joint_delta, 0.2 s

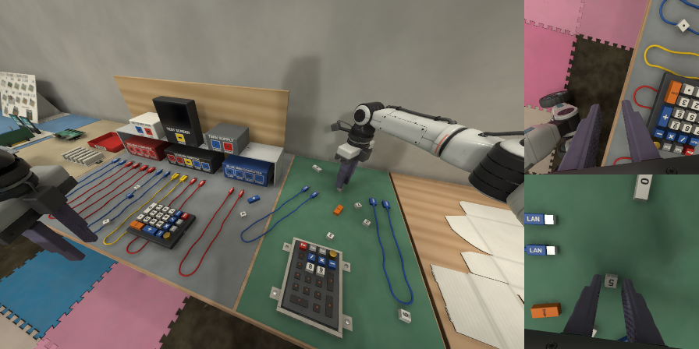R joints 89 40 -93 52 91 -86 -13, 598 -382 38, 0 0 -100, 42 -91 0, 28. L joints 91 70 -79 114 -85 101 -51, 398 336 126, 0 0 -100, 100 -9 0, 29. Torso joints 295. Base. Head -8 39. Camera 155 -12 476, 77 -11 -63, -14 -99 0

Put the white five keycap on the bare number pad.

R495500500502498506501500 B500500500
